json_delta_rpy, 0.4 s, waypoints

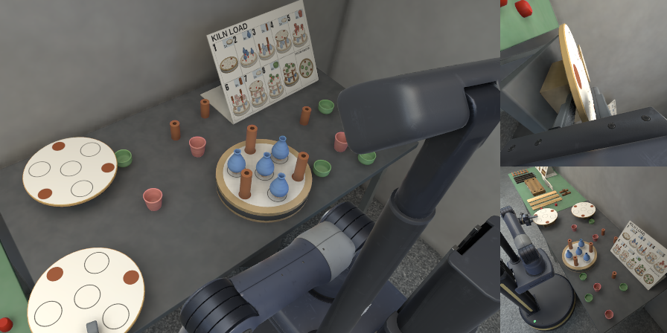R 252 517 71, 97 -25 0, 0 0 100, 30. Base. Camera -151 501 974, 48 -44 -75, -61 -79 7

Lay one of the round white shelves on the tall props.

{"arm": {"position": {"x": 8.0, "y": -2.3, "z": 0.1}, "rotation": {"roll": 0.0, "pitch": 0.0, "yaw": -0.2}, "grip": 0.20}, "base": {"forward": -0.1, "left": 0.1, "turn_left": 0.0}}
